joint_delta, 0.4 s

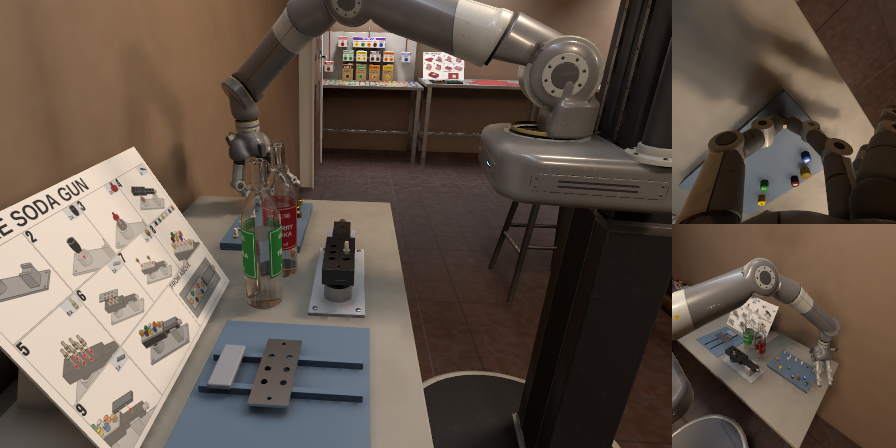R joints 5 65 -23 66 4 64 82, 706 -228 47, -5 -6 -100, -61 -79 8, 3, tips 0 -13 175, 30 123 159, 0 13 177, -30 120 161. Torso joints 763. Base. Camera 298 879 451, 15 -91 -39, -98 -17 2

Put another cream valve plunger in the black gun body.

R500498500501500501500497t500515493i500486510m500476488r500488508 B500500500
